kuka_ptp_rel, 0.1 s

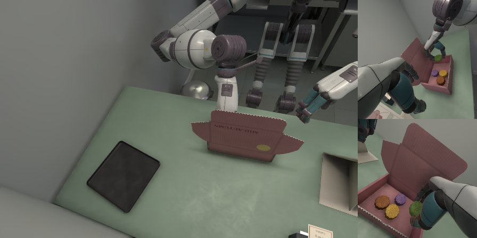R joints 80 50 -41 127 49 -94 48, 666 -192 998, -1 0 -100, 99 12 -1, 46, tips 22 23 153, 30 89 154, 6 91 154. L joints 104 52 -61 127 72 -70 29, 632 60 1091, 9 -10 -99, -70 70 -14, 70, tips 21 -13 153, 30 -103 154, 6 -103 154. Torso joints 413. Base. Camera 1103 -133 1654, -49 -30 -82, -33 93 -14

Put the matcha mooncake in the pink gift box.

R: PTP_REL {A1 -1.02, A2 0.14, A3 -0.28, A4 -0.19, A5 -0.80, A6 1.13, A7 -0.32}
R: GRIP(31.8)
L: GRIP(70.1)
